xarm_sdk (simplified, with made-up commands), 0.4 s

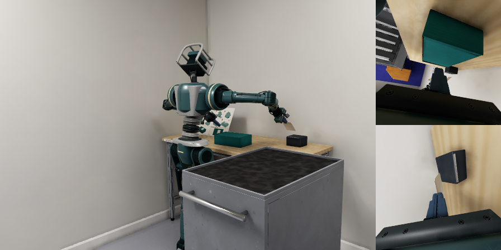R 651 -338 200, 81 4 -58, -58 -3 -81, 0. L 419 146 157, 19 -79 -58, 97 23 0, 0. Base. Camera -1395 -1621 533, 63 76 -14, 76 -64 -3
right.set_servo_cartesian([650.6, -337.7, 200.2, -125.7, 0.0, -87.4])
right.set_gripper_position(1)
left.set_servo_cartesian([419.0, 145.7, 157.1, -179.7, 54.8, 103.6])
left.set_gripper_position(0)
base.move(0.0, 0.0, 0.0)

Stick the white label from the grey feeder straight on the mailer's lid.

right.set_servo_cartesian([590.3, -241.1, 204.6, -126.7, 0.0, -86.7])
right.set_gripper_position(0)
left.set_servo_cartesian([452.6, 127.9, 155.7, -179.9, 52.0, 104.9])
base.move(0.1, -0.2, 0.0)
